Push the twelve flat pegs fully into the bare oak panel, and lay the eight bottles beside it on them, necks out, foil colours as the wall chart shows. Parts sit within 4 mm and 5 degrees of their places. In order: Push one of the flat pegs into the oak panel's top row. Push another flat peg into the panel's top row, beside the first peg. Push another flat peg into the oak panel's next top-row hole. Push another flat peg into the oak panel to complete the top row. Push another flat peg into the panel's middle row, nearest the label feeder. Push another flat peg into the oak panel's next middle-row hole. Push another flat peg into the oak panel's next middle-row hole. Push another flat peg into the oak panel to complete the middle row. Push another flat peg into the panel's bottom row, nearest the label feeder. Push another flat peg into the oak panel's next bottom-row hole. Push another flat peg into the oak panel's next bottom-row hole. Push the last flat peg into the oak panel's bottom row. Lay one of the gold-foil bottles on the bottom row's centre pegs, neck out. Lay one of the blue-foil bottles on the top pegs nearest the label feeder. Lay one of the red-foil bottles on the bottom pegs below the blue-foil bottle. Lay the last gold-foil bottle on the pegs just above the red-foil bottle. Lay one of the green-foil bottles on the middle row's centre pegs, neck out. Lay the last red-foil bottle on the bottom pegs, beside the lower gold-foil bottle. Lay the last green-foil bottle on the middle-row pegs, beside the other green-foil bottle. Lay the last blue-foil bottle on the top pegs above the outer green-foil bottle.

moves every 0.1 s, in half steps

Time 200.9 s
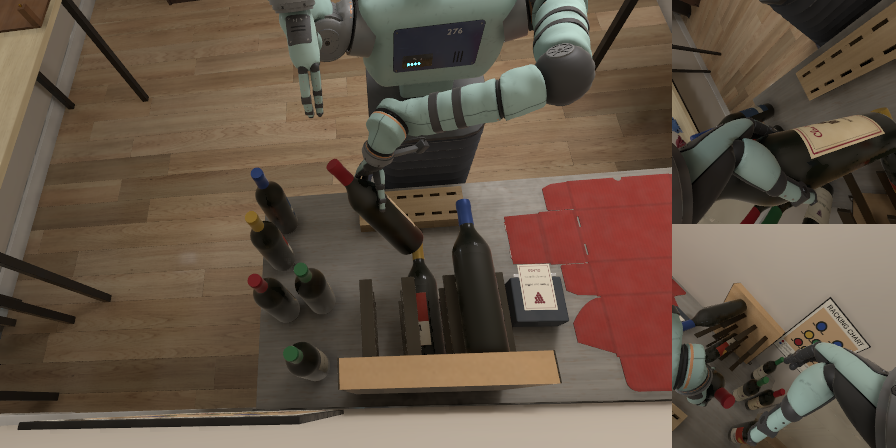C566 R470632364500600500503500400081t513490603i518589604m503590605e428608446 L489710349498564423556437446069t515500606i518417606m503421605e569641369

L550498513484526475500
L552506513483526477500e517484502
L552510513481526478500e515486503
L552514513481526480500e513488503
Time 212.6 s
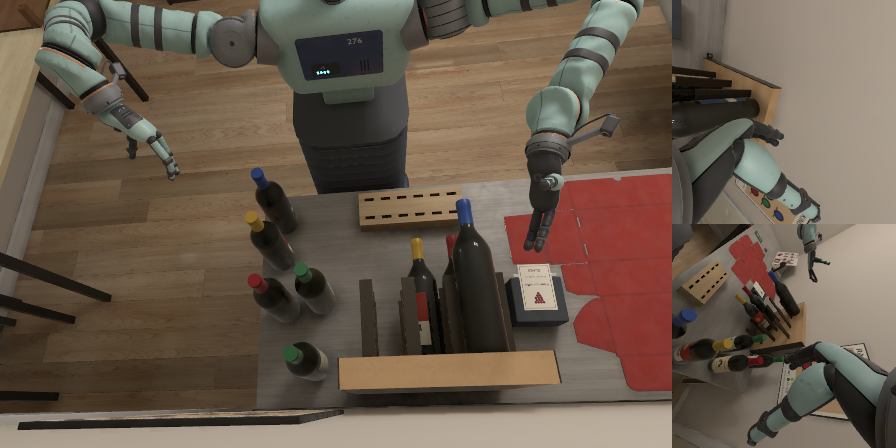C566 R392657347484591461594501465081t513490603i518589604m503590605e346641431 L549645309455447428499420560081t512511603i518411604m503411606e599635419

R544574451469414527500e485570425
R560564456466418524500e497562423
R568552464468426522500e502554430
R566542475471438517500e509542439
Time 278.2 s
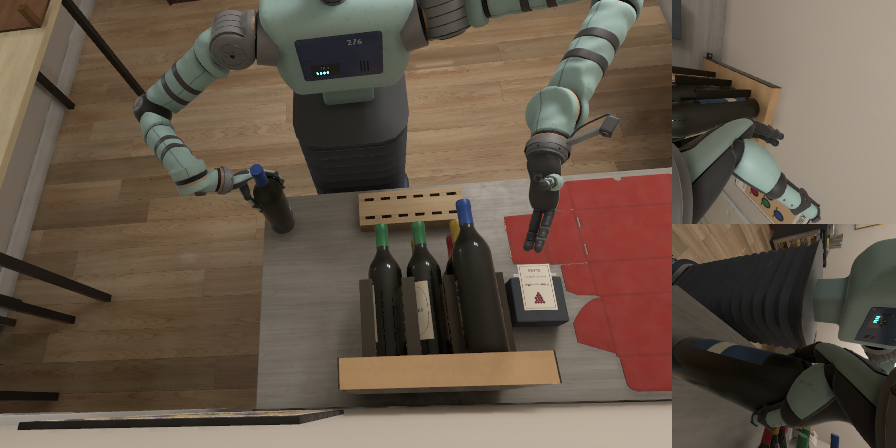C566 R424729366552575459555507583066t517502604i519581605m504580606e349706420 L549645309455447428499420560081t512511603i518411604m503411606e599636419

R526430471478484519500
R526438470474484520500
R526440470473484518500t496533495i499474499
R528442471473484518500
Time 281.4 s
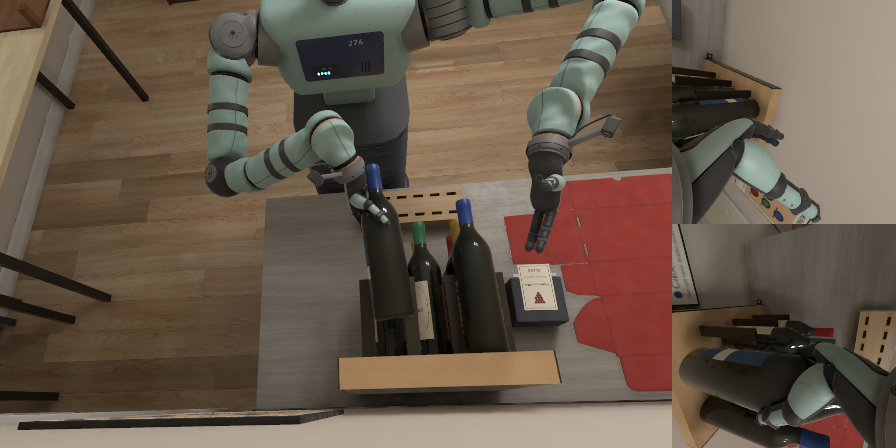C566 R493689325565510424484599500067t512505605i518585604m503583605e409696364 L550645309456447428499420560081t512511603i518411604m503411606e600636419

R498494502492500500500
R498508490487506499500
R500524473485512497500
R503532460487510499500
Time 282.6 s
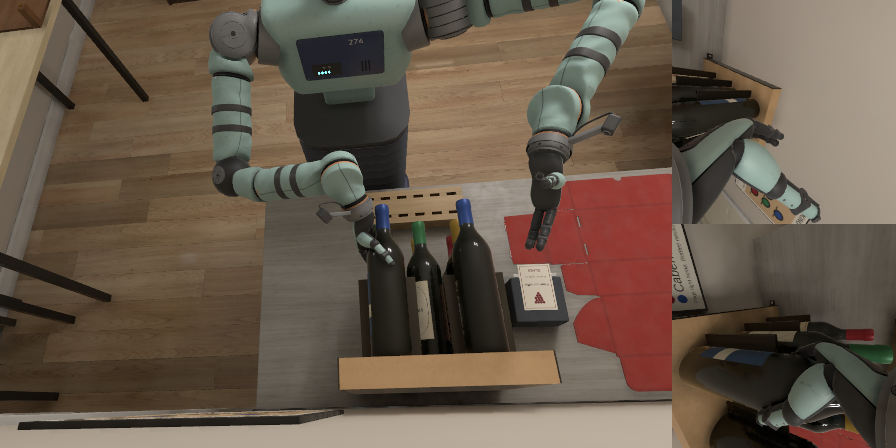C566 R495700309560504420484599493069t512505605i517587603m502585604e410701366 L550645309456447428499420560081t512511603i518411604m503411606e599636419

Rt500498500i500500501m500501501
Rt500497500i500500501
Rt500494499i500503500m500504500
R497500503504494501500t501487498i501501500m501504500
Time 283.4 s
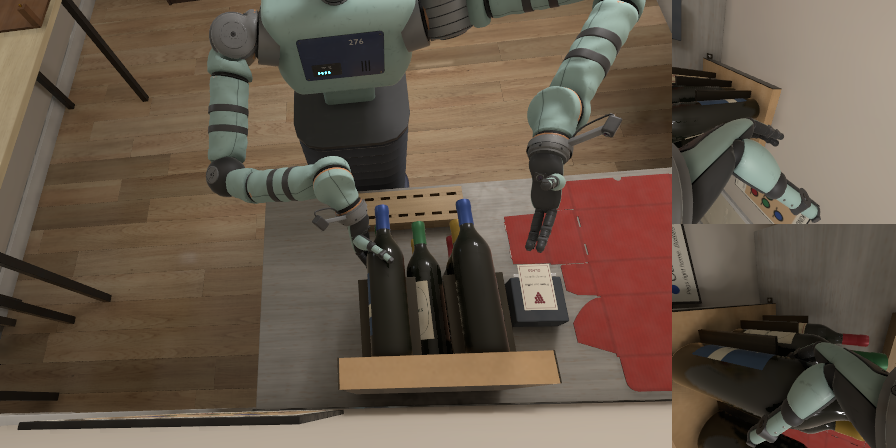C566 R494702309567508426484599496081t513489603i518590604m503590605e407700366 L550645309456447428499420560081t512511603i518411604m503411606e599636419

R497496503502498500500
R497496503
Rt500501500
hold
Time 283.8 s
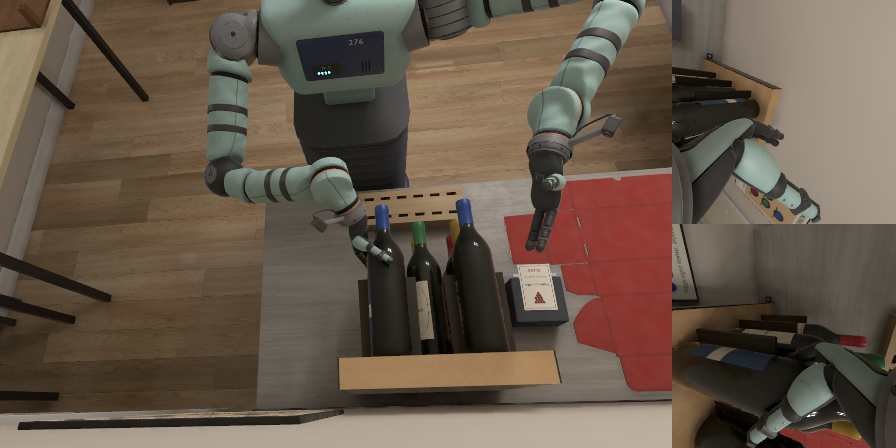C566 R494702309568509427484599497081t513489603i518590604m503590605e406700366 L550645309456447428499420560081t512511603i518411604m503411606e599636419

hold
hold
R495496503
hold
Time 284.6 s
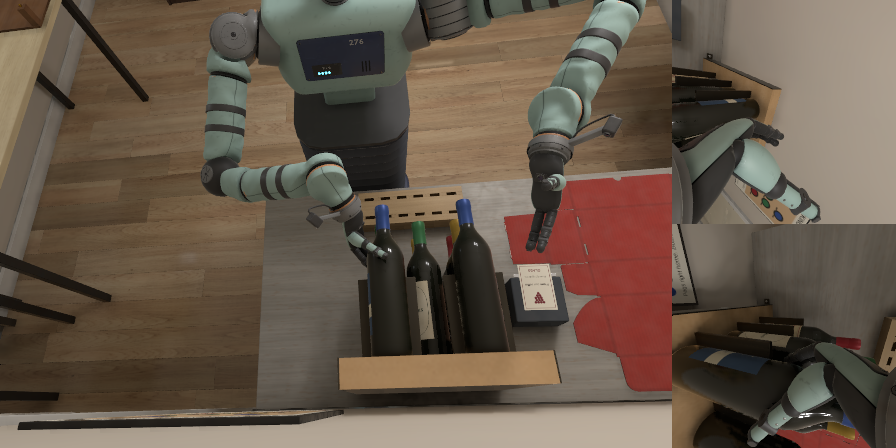C566 R490701313568509427484599497081t513490603i518590604m503590605e404700367 L550645309456447428499420560081t512511603i518411604m503411606e599636419

R438488563
R431478567e437504520
R437452549e447482510
R448430526e458458497
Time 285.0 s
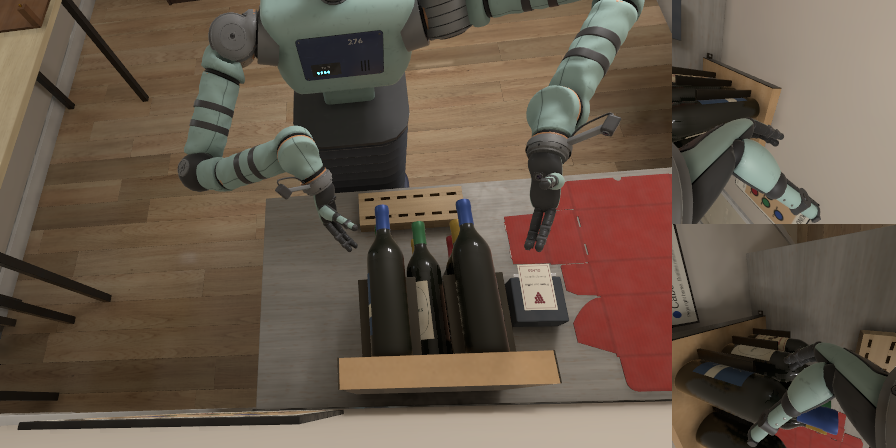C566 R477694324568508427484599497081t513490603i518590604m503590605e391700370 L550645309455447428499420560081t512511603i518411604m503411606e599636419

R459434518
R467450516
R480472511
hold
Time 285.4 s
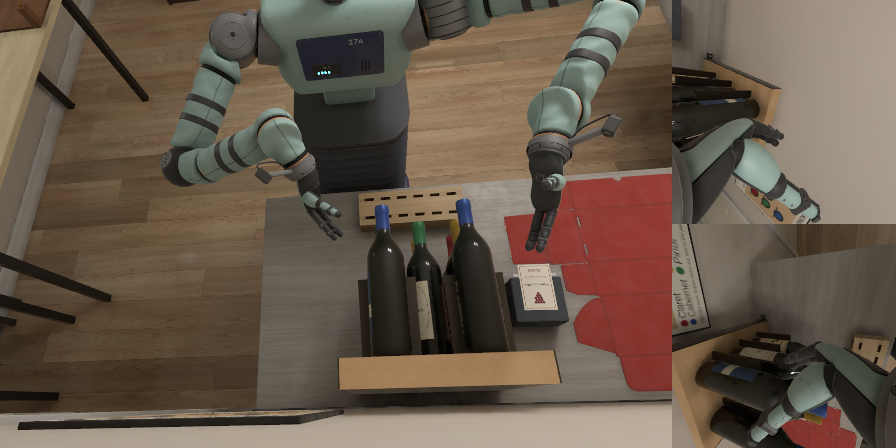C566 R471686327568509427484599497081t513490603i518590604m503590605e385692370 L550645309456447428499420560081t512511603i518411604m503411606e599636419

R497494503
hold
hold
hold
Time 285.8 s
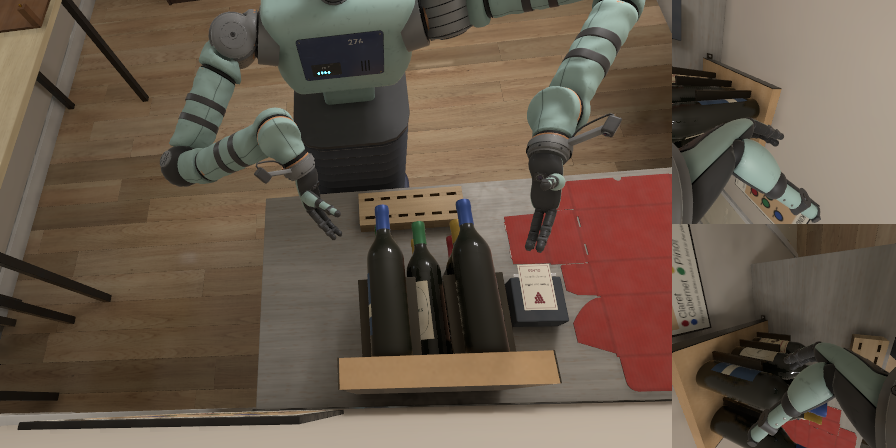C566 R471685327568509427484599497081t513490603i518590604m503590605e385692370 L550645309456447428499420560081t512511603i518411604m503411606e599636419

hold
hold
hold
hold
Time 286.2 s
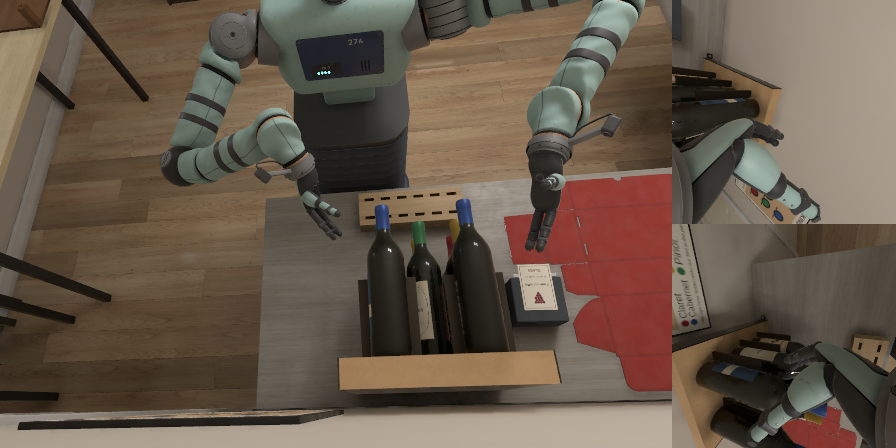C566 R471685327568509427484599497081t513490603i518590604m503590605e385692370 L550645309456447428499420560081t512511603i518411604m503411606e599636419

done
